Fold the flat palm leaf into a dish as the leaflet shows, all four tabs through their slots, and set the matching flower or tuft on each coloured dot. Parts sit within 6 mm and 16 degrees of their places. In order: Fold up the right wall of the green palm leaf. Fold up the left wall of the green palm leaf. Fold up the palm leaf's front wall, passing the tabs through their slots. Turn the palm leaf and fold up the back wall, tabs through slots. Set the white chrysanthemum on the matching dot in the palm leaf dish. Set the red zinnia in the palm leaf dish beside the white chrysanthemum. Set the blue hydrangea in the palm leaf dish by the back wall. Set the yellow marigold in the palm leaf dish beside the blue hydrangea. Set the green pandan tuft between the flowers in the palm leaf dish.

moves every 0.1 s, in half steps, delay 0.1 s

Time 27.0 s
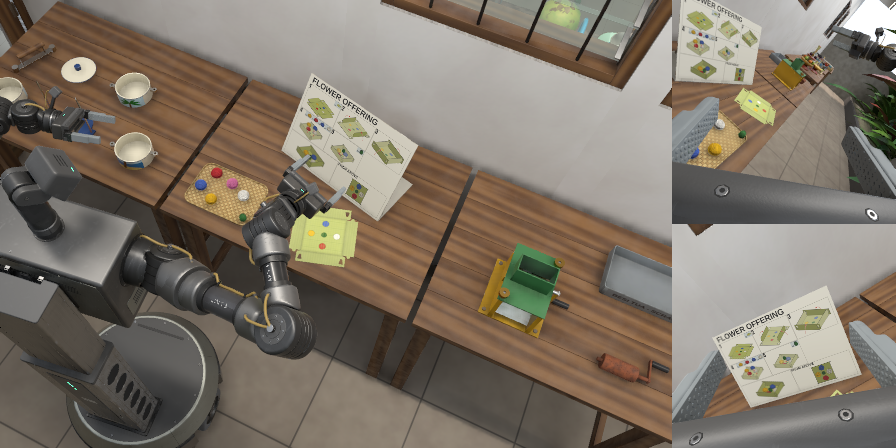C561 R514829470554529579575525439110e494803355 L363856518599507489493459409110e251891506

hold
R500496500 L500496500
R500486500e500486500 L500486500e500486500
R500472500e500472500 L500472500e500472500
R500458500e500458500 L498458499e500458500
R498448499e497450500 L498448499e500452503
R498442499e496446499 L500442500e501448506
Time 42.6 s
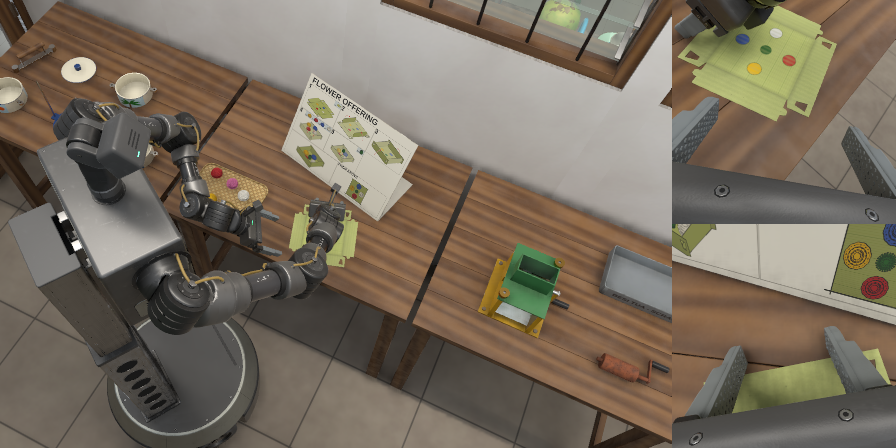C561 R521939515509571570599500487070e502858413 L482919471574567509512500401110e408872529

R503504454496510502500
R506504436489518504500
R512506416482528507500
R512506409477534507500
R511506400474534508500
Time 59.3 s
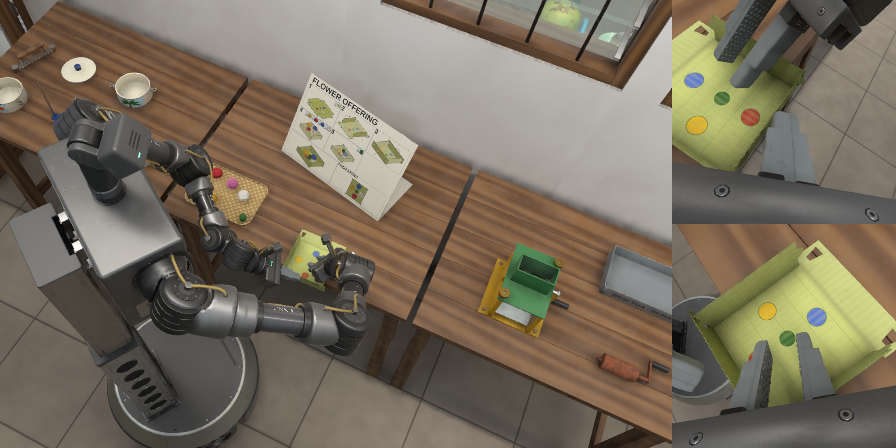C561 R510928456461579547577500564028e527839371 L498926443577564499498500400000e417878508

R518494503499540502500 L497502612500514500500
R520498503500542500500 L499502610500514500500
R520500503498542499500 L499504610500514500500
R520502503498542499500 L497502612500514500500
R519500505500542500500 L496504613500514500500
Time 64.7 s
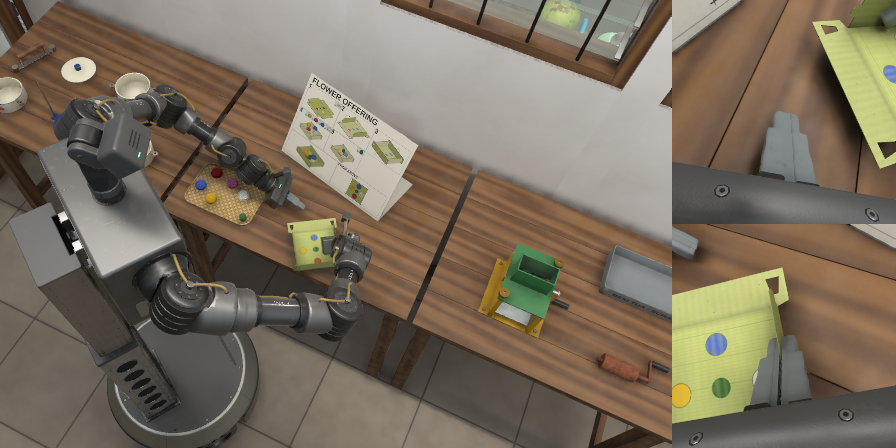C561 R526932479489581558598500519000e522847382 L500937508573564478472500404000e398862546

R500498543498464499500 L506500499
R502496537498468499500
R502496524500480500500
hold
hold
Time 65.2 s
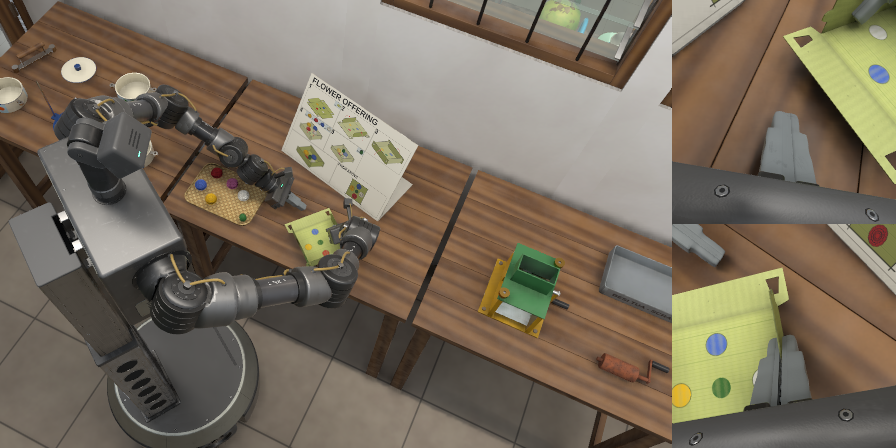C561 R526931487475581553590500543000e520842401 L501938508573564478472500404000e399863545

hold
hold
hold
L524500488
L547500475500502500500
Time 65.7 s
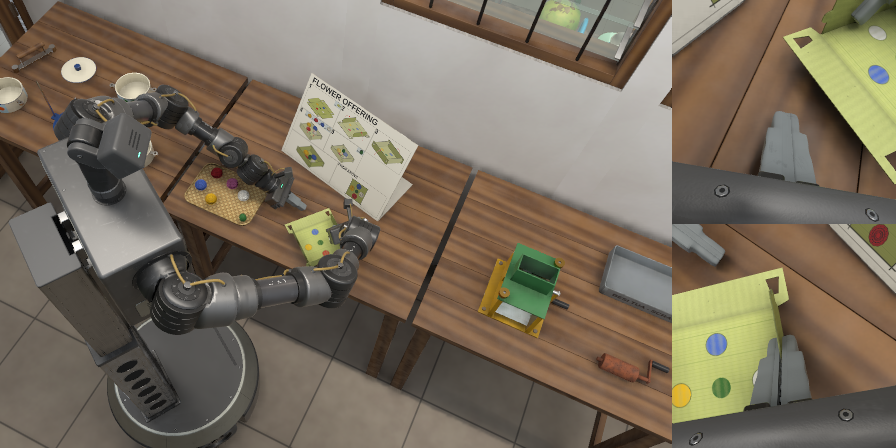C561 R526931487475581553590500543000e519842401 L501938508573564478472500404000e399863545

L557498465
R501502498 L542496469
R500512500 L529492482
R497524500 L519488495
R493532502 L516488495
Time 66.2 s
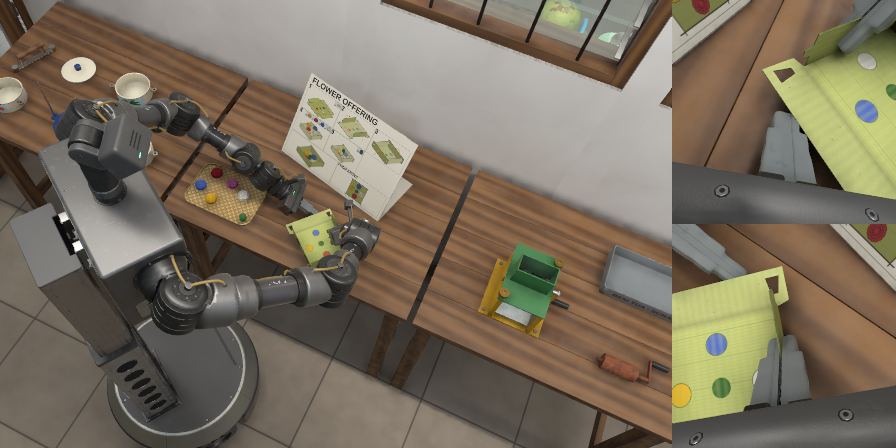C561 R527932487475581553591500542000e519842401 L511937502573565478471500404000e408863540

R496534502 L515494487
R499530502 L514494478
R499526502 L511494476
R498518499 L510492477
R498516499 L507496480
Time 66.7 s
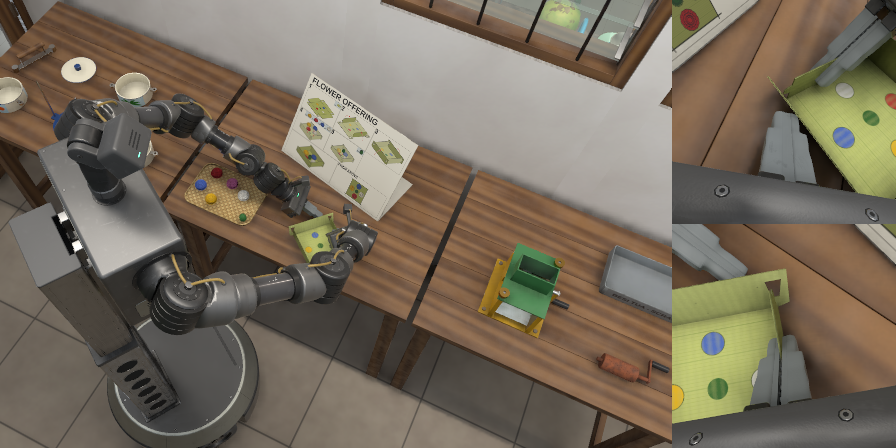C561 R526938487475580554590500543000e515846406 L514935498573564478471500404000e411863538

R500518500 L511502483
L509508485
L508510486
L507514490
L506514492
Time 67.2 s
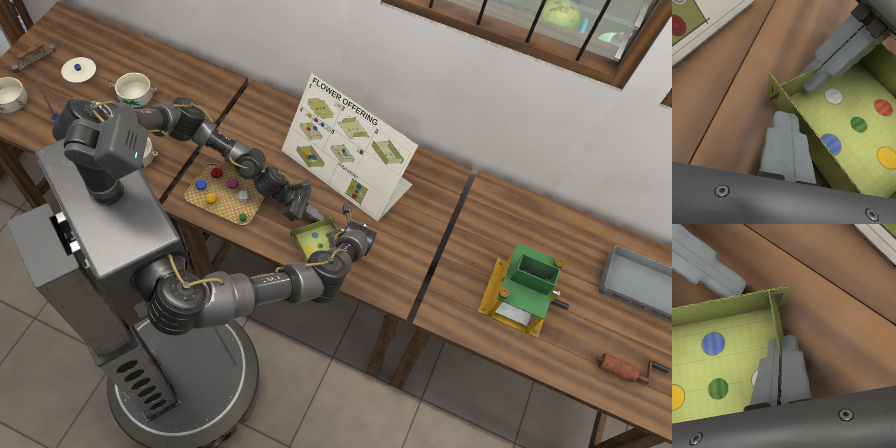C561 R526938487475580554590500543000e515846406 L515934495574564478472500404000e412864536

R497516500 L505514496
R497510500 L496508515
R497502500499500502528 L488504531
R497500500 L490500533
R499496502 L494496518
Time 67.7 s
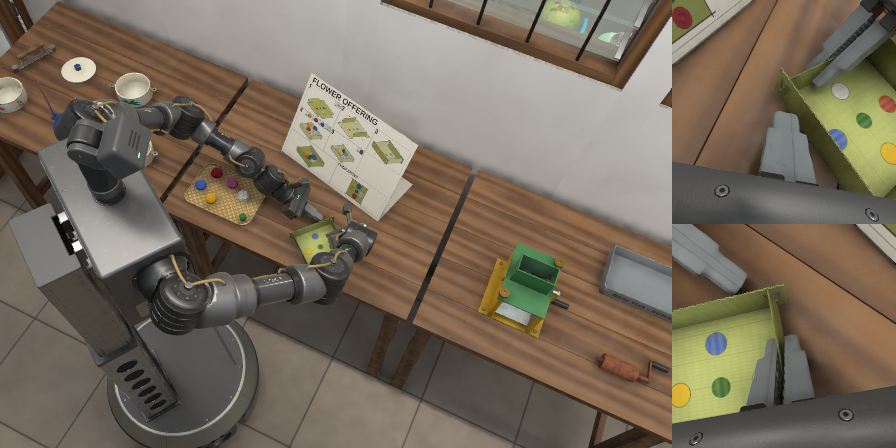C561 R526939487475581554590500543019e516846405 L514936499573564478471500404000e410863538

hold
hold
hold
hold
hold
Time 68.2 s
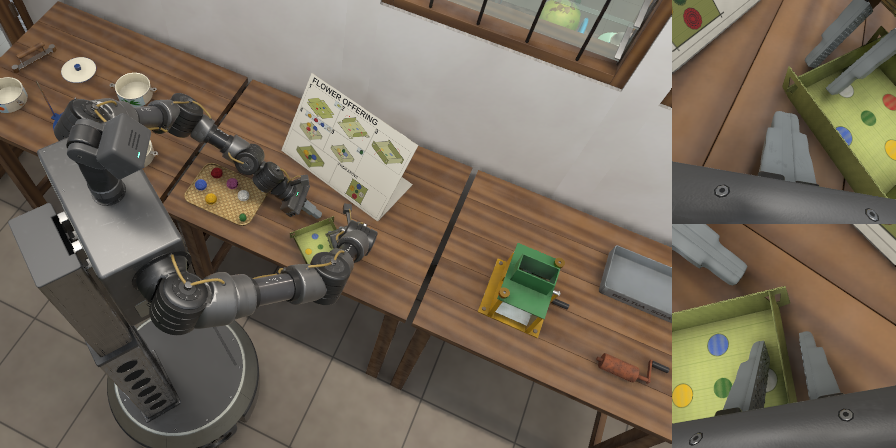C561 R526938487475580554590500543028e516846405 L513935499573564478471500404000e410863539

hold
hold
R498500499
hold
hold
R500470500 L499474502
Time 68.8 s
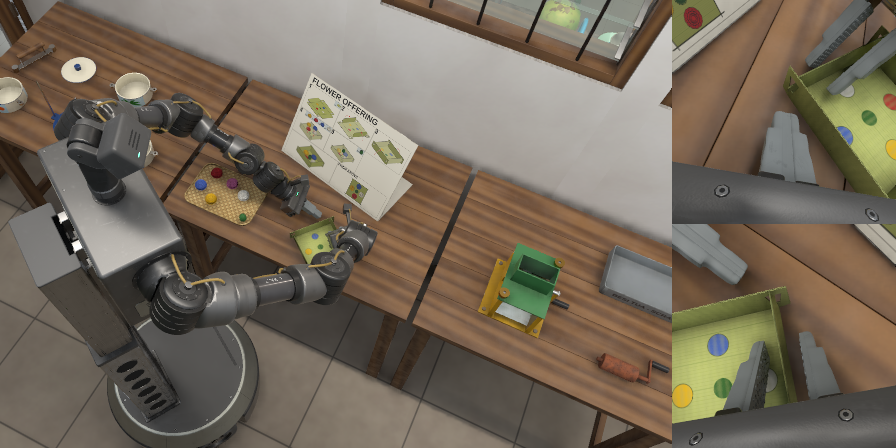C561 R526938487475580554590500543028e516846405 L513935500573564478471500404000e410863539

R502438497500498500500 L493448502500500500540
R515418474503494502500 L466440512502498501540
R527424448508490503500 L431458518502498504540
R542440419512486507500 L402478528501498506539
R548454408515484509500 L393492531501498506500
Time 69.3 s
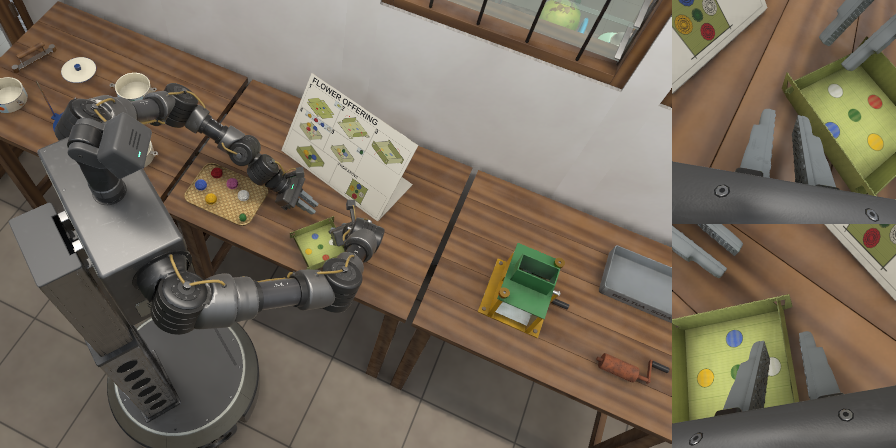C561 R529926483472579554589500545028e523839395 L507926502573565479472500404025e404859546

R555464399514482511500 L387500532501498506500
R554466400514482511500 L387502532501500506500
R552468406515482509500 L386502533501500506500
R543472417514484508500 L386502533502498507500
R526480450 L387502532502498507500
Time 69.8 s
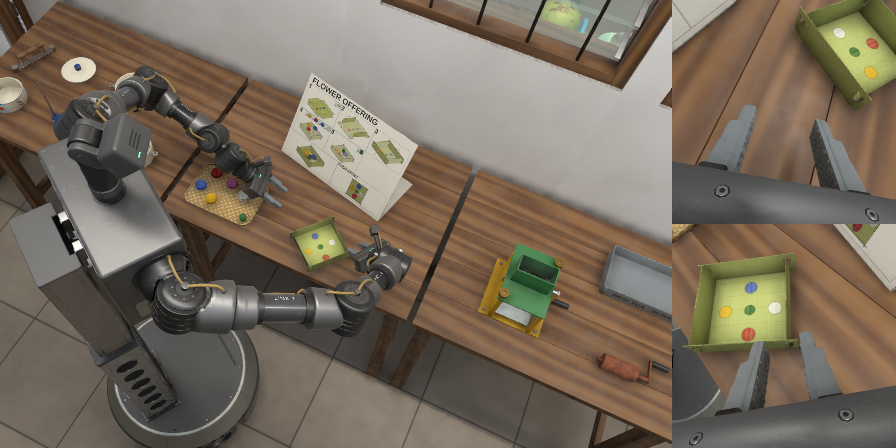C561 R541916460459570559582500557028e529832379 L480925509570569480473500404049e382854557

L389502533501498506500
L396502531501498506500
R499500502 L409502526501498506500
L443502515e460474510
L480500507
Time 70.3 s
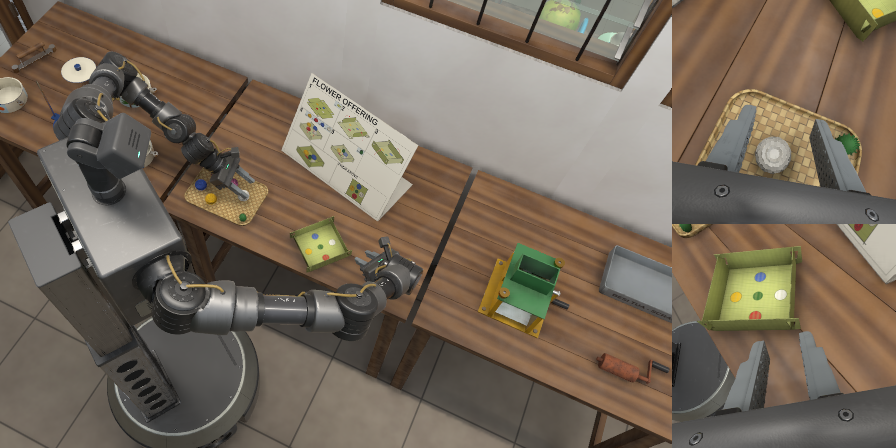C561 R544913453455567559579500561028e530830377 L453926517566573483475500403049e359846562

L500500500
hold
hold
hold
L500518500
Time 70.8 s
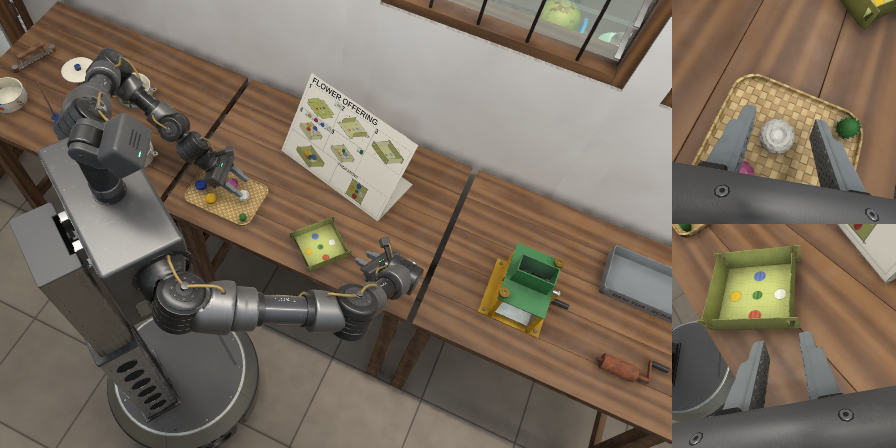C561 R545914453455567559580500561028e530830377 L452926518566573483475500403049e359845562

R500500500 L501538498500500500497
L501550498
L501548498
L500534500500500500497
L498520499
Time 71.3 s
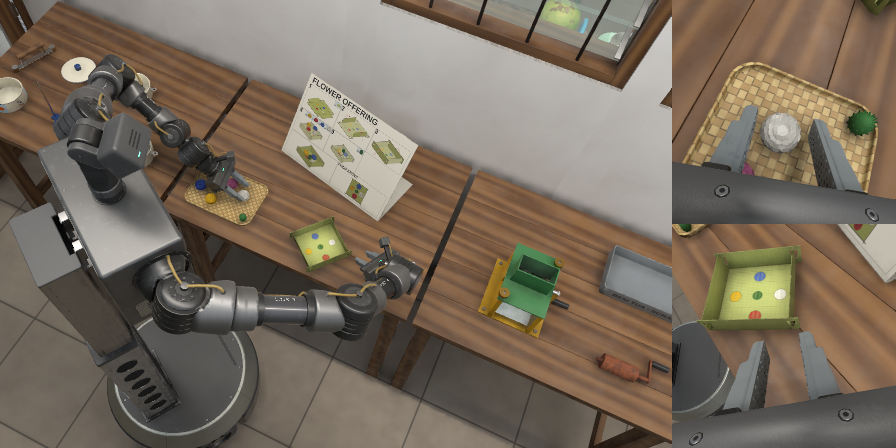C561 R545914453455567559580500561028e530830377 L453935518566573483475500403043e361851559

hold
hold
hold
L500500500500500500497
L500500500500500500496
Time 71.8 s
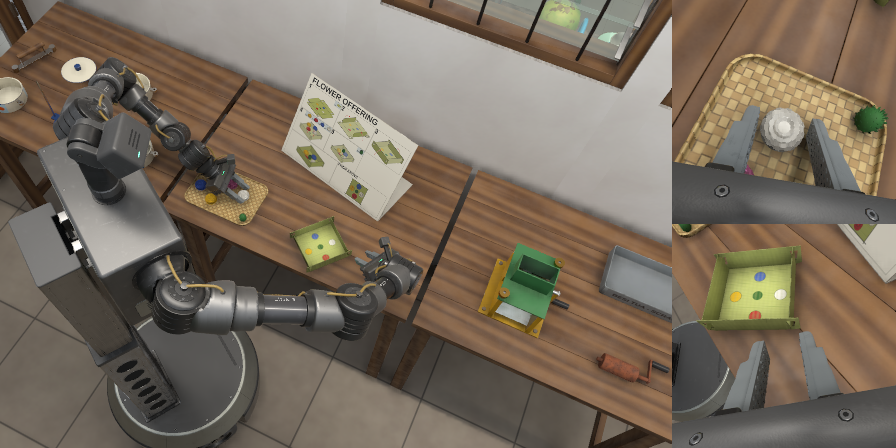C561 R544913453455567559580500561028e530830377 L452936518566573483475499403043e361851559

hold
L500500500500500500497
hold
hold
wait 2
L501474498
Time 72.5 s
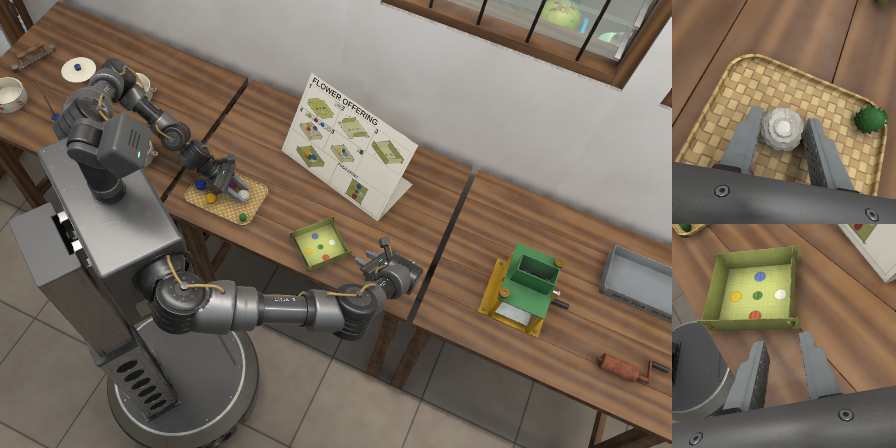C561 R544913453455567559580500561028e530830377 L452936518566573483475499403037e361851559

L505448496
L531438486500494500500
L559448470500488500500
L587468453500484500500
L596488450500484500500
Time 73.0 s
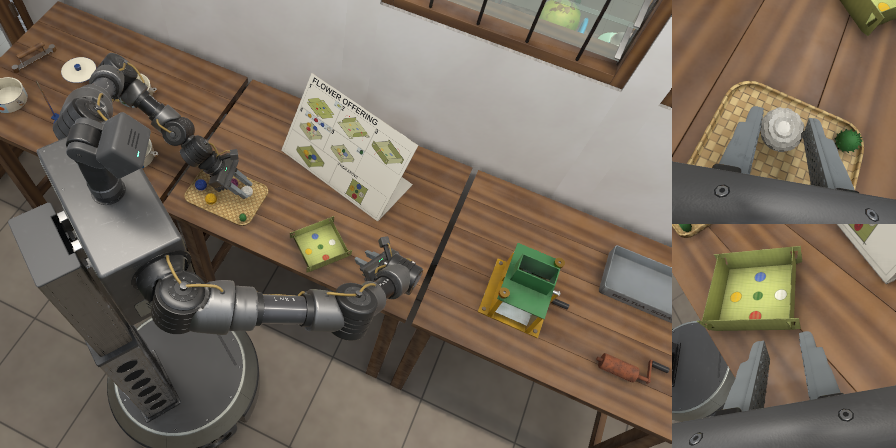C561 R544913453455567559579500561028e530830377 L458926515567573485479499402037e364849560

L603498448500482500500
L600502448500482500500e606542458
L600500448500480500500
L599500447500480500500
L601500447500480500500
